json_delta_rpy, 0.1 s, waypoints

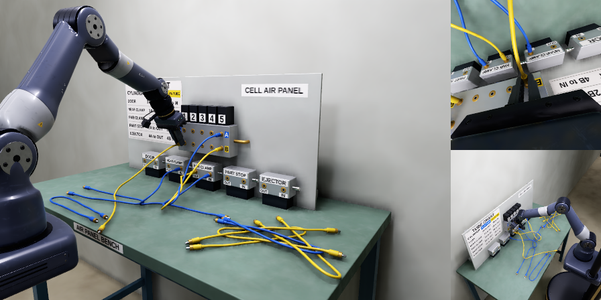R 688 148 179, 48 2 -88, -4 100 0, 11. Base. Camera -146 -756 390, 76 62 -20, 63 -77 -1

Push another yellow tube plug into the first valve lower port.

{"arm": {"position": {"x": 9.5, "y": 0.8, "z": 1.6}, "rotation": {"roll": 0.1, "pitch": -0.2, "yaw": 0.0}, "grip": 0.00}, "base": {"forward": -0.3, "left": -0.2, "turn_left": 0.0}}
